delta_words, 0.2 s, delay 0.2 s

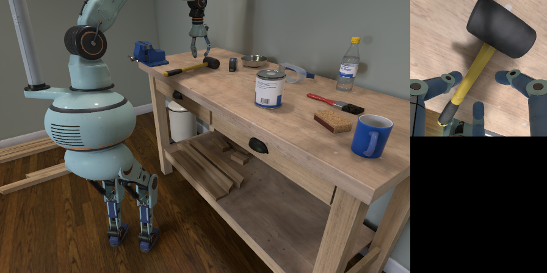R -43 326 1455, -1 100 -1, 52 0 -86, 53, tips 0 -34 146, 30 17 147, -30 17 147. Camera 1296, -1 50 87, 100 2 0

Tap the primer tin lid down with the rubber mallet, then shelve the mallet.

R down 29 near 3 tipaway 0 open 1t500500500i500501500m500501500
